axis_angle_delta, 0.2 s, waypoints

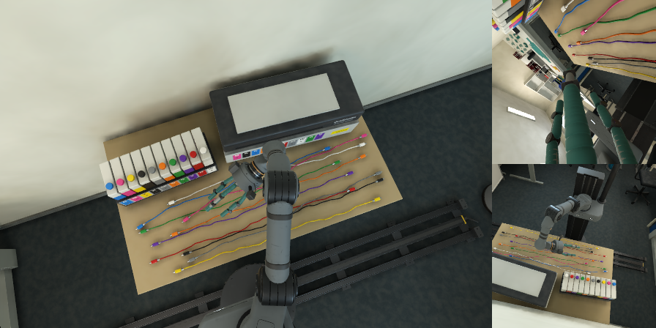R 491 23 213, -28 86 -43, 14 -41 -90, 76. Base. Camera 316 -45 1303, 26 -8 -96, -32 -95 -1

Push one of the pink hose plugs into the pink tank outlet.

position: 1.0 2.7 -6.7; rotation: -0.38 -0.28 -0.88 1.2; gripper: 2.7
base: 0.0 0.0 0.0
